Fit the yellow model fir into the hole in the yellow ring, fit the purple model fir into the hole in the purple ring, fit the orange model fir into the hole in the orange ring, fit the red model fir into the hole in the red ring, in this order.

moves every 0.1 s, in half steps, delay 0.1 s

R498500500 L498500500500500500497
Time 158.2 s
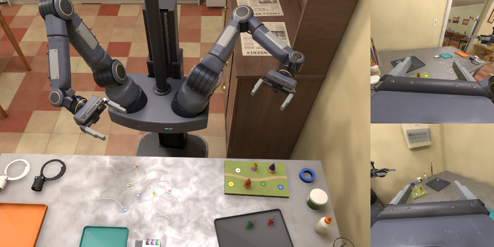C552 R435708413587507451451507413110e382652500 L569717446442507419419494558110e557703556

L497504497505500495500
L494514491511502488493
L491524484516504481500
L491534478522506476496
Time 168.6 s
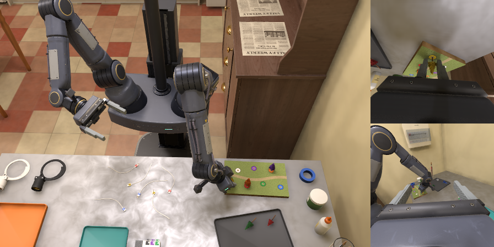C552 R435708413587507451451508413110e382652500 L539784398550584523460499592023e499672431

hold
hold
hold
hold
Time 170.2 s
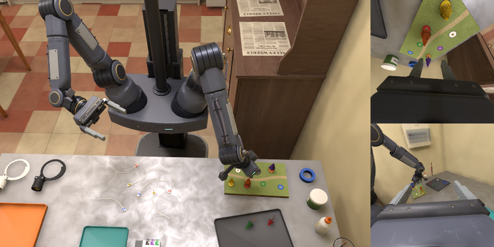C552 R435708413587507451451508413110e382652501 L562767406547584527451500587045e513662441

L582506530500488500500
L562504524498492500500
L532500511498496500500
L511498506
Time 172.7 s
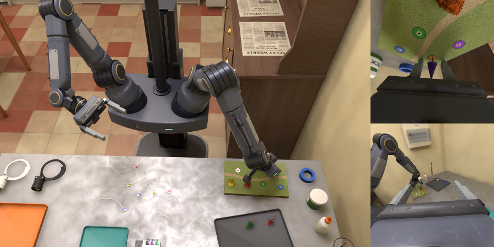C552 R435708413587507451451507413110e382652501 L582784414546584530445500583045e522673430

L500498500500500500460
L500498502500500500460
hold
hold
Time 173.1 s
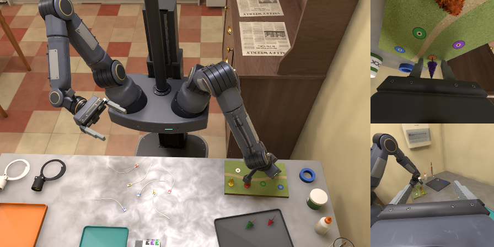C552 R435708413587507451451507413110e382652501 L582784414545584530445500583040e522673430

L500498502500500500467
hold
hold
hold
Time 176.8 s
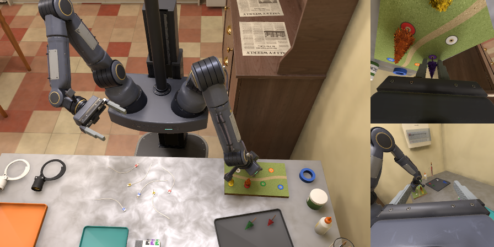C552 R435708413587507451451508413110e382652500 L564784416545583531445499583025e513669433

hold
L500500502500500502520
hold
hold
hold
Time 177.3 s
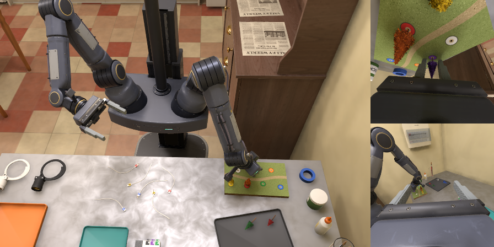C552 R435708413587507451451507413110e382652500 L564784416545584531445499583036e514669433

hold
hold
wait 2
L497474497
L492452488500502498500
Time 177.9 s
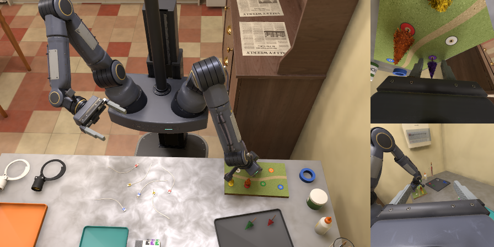C552 R435708413587507451451508413110e382652500 L564784416545584531445498583045e514669433

L477444462498506498500
L464452441498508498500
L456462427500508498500
L455468425500508498500
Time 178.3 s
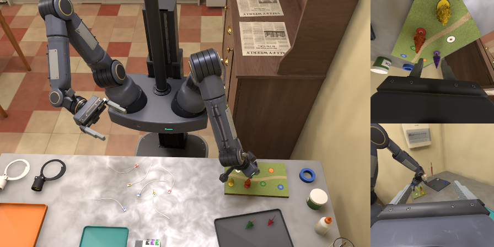C552 R435708413587507451451507413110e382652500 L559773407547583529448500586045e511665437

L462474437500508498500
L471482455
L486492479500502500500
hold
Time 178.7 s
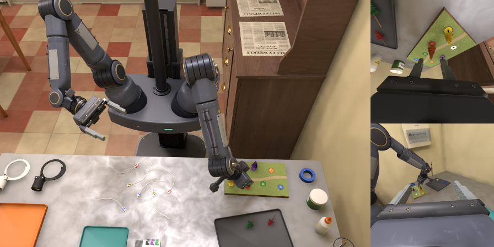C552 R435708413587507451451508413110e382652501 L551769395549583527452500588045e507667435

hold
L502498502
L502502502
L509520506
L516540510
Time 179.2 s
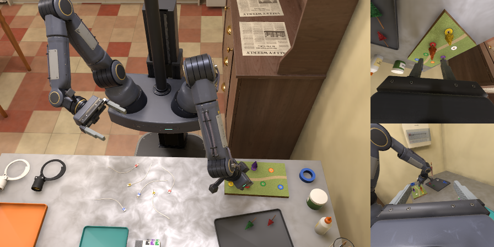C552 R435708413587507451451507413110e382652501 L551769394549583527452500588045e506668435

L516552510
L512554509
L509548506
L507538506
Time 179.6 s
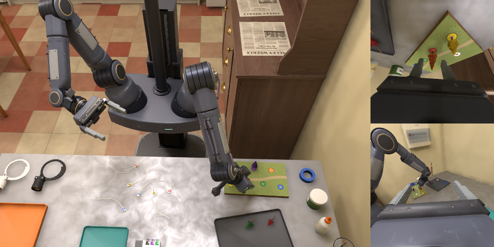C552 R435708413587507451451508413110e382652501 L554779396549583527452500588045e506673430

L503522503
L500506502
hold
L500498502498500500460
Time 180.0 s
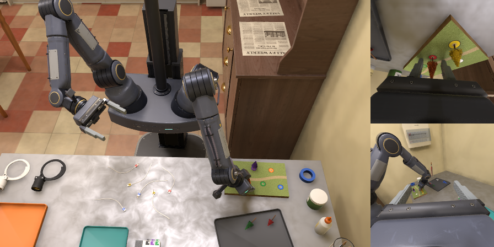C552 R435708413587507451451508413110e382652501 L555784396549583527452500588045e506676427

L502498502498500500460
L502498502500500500460
L500498502500500500461
hold
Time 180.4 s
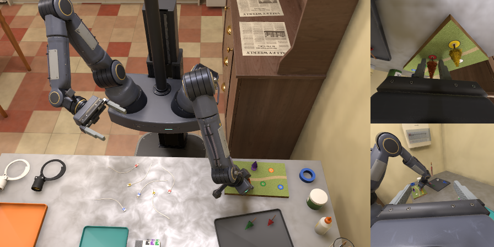C552 R435708413587507451451507413110e382652501 L555784397549583527452500588028e506675427

hold
hold
hold
hold
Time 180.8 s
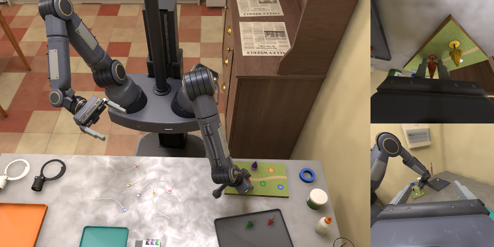C552 R435708413587507451451508413110e382652501 L555784397550583527452501588027e506675427

hold
hold
L500490500e511494504
L500480500502500502500e512488511
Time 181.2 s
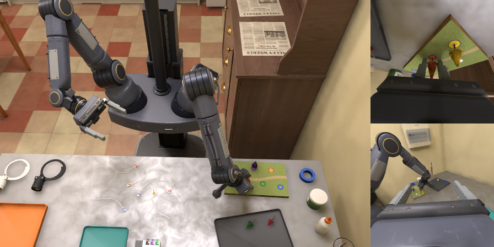C552 R435708413587507451451508413110e382652501 L555784397550583527452500588027e506675427

L503466503e511482517
L510460508
L537468526
L564482544
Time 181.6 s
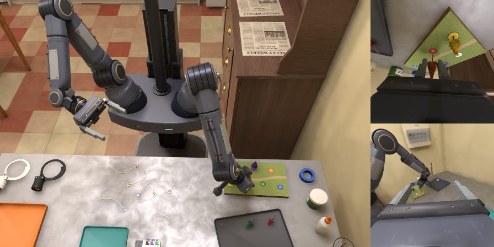C552 R435708413587507451451507413110e382652501 L556778397549583527452499588027e509672431

L578494554
L582498554
L580500554
L575504551
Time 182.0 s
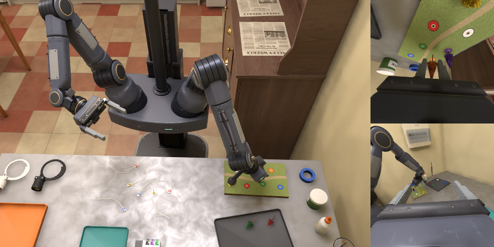C552 R435708413587507451451507413110e382652501 L571776406549583527452499588027e516668434

L552518536
L523530517
L505522505
L500508502
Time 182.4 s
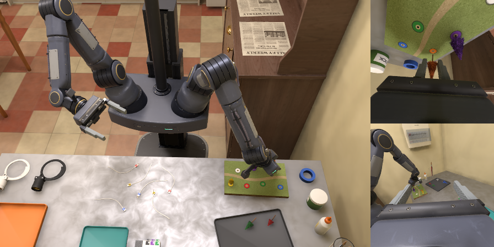C552 R435708413587507451451507413110e382652501 L582780413549583527452499588027e521669434

hold
hold
hold
hold
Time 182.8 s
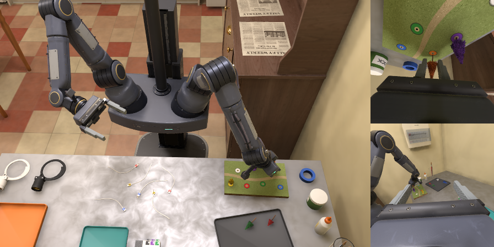C552 R435708413587507451451507413110e382652501 L582781414549583527452499588027e521670433

L500502502
L500506500
L500506500
L500504502
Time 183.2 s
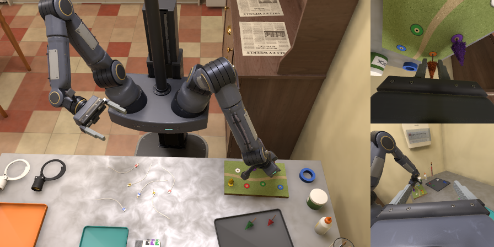C552 R435708413587507451451507413110e382652501 L582782413549583527452499588027e521671432

hold
L498500502
hold
L502500500
L502502500
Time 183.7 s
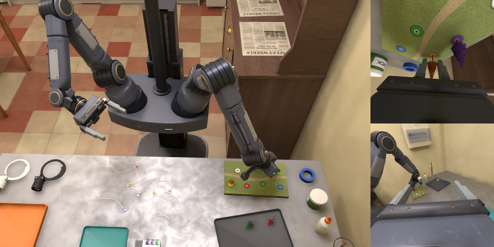C552 R435708413587507451451507413110e382652501 L582782413549583527452499588027e521671432

L500506500
L500510502
L500508502
hold
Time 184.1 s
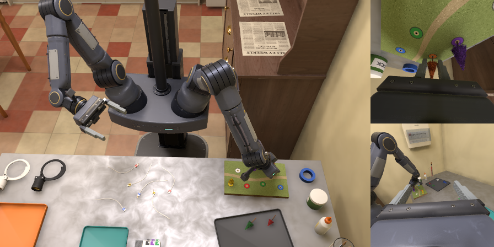C552 R435708413587507451451507413110e382652501 L582784413549583527452499588027e521672431

L500500502
hold
L500500502500500500519
hold
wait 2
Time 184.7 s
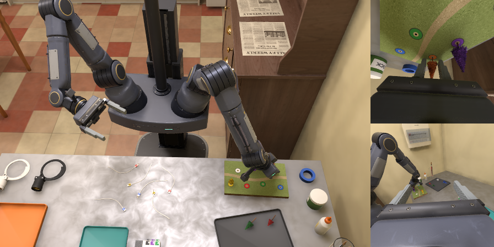C552 R435708413587507451451508413110e382652501 L582784413549583527452499588038e521672430

hold
hold
hold
R515504499491496502494 L500472502
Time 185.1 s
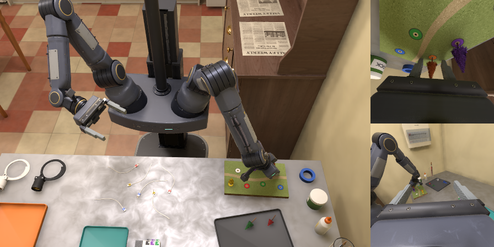C552 R435708413587507451451507413110e382652501 L582784413549583527452499588046e521672430

R531508498482492506485 L500446500498500500500
R546512496475488511500 L498430489493500503497e511454554
R552516495471486512476 L495434474489500506500e519458555
R559518492466484513500 L494458454479500512500
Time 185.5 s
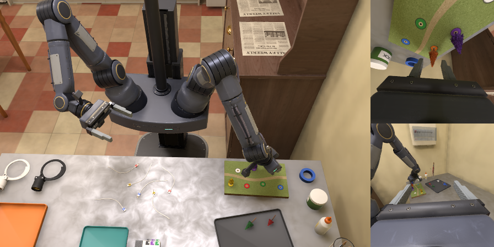C552 R442710412590506456456493410104e382652495 L582774412548584524452502588046e522667437

R557518492466484513481 L491488437472500515500
R559518492466484513500 L492504431468500516500
R557518494469486512491 L491508428466500517484
R556518496467486511500 L491508428466500517500
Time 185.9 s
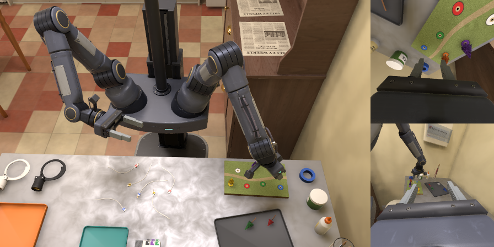C552 R455714409594505465469468411071e382654483 L580771399539592507451514586037e527663443

R556518496466484513491 L488506430466500517493
R557518494468484514500 L488504430466502517500
R557518494468484514492 L488504430466502517494
R555518493469486512500 L490504430466500517500
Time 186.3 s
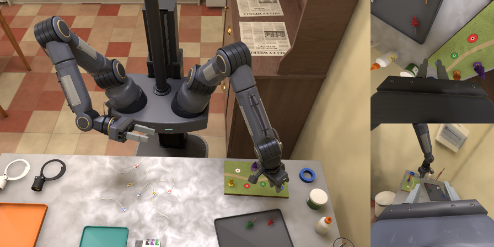C552 R467718407596507475482445418053e385657472 L578773383527595484449528582017e533664444

R552518495469486512495 L490502434468500516500
R544516495475488511500 L491500447475500513500
R531510498482492508500 L492500461481500510500
R515504499489496504500 L496498479489500506500
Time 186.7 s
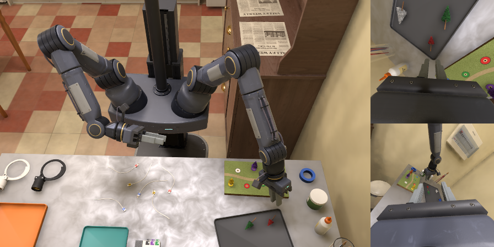C552 R477722406598511482495429430046e389659463 L576773370517592466445538575016e540667444

L499498494496500501497
L498498502
hold
hold
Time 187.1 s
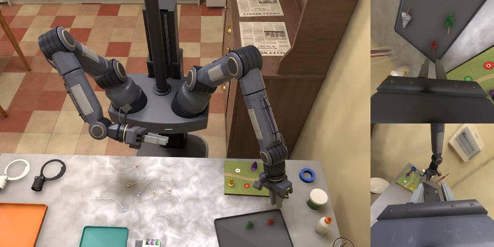C552 R478722406598512483497427432046e390660462 L576774368515592463445539574016e542668444

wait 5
R497498503
hold
R497498503
R499498504
hold
L500500502
L501518496
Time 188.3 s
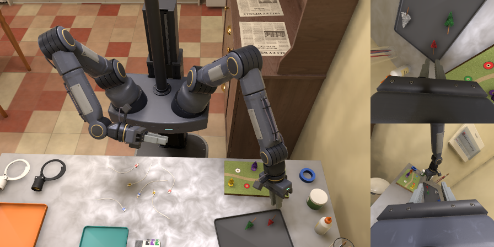C552 R478722406598512483497427432046e390660462 L576774369515592463445539574013e542668444

L503538488
L505546485
L505538487
L504530489
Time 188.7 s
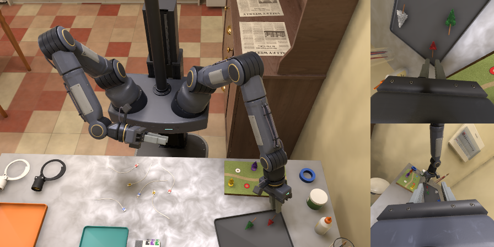C552 R478722406598512483497427432046e390660462 L576780366515592463445539574013e544672439

L504524493
L501514496498500500500
hold
hold
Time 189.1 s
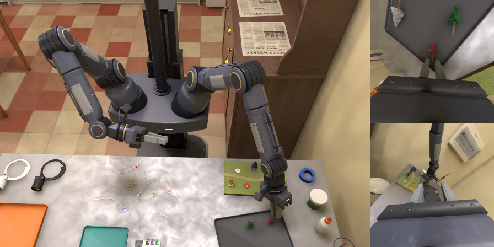C552 R478722406598512483497427432046e390660462 L577786364515591463445539573013e545676436

L500496502500500500496
hold
hold
L498498502500500500497
